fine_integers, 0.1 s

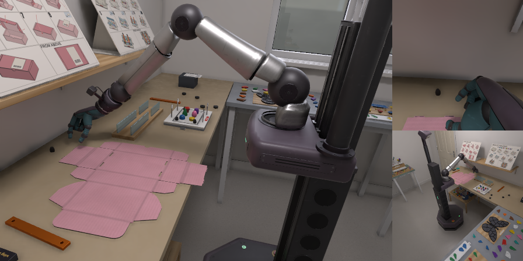R 760 24 824, 15 51 -85, 96 -29 -1, 25, tips 15 19 124, 15 74 126, 7 43 74, -10 40 66, -21 39 59. Base. Camera 174 812 1294, 16 -89 -42, -97 -21 7
75966,2352,82359,-21983,-16289,-6241,2487,1543,1891,12449,1539,7416,12596,652,4339,7407,-983,4013,6614,-2111,3891,5948,0,0,0

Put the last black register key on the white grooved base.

80234,5801,81881,-21954,-15473,-7143,2521,1552,1839,12449,1534,7398,12596,648,4343,7421,-989,4014,6579,-2125,3937,5908,-1,-3,0
